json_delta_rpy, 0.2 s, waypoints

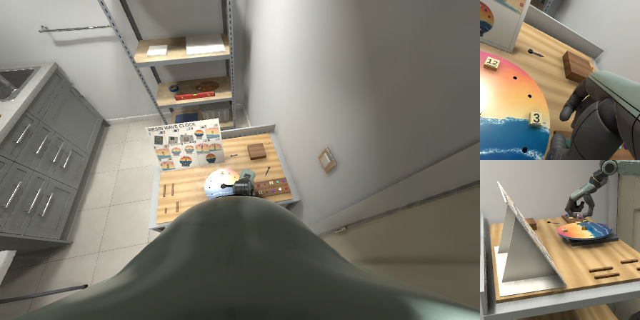R 490 -44 74, 0 0 -100, 95 -31 0, 12, tips 22 34 128, 23 78 131, 8 52 88, -14 49 79. Base. Camera 99 -3 968, 53 -2 -85, -4 -100 0

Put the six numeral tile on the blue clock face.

{"arm": {"position": {"x": -6.6, "y": -14.8, "z": -2.1}, "rotation": {"roll": 0.0, "pitch": 0.0, "yaw": -9.5}, "thumb": {"thumb_x": 0.1, "thumb_y": -0.6, "thumb_z": 0.0}, "index": {"index_x": -0.2, "index_y": 0.0, "index_z": -0.1}, "middle": {"middle_x": 0.0, "middle_y": 0.3, "middle_z": 0.7}, "ring": {"ring_x": 0.0, "ring_y": 0.0, "ring_z": 0.5}}, "base": {"forward": -0.1, "left": 0.0, "turn_left": 0.0}}
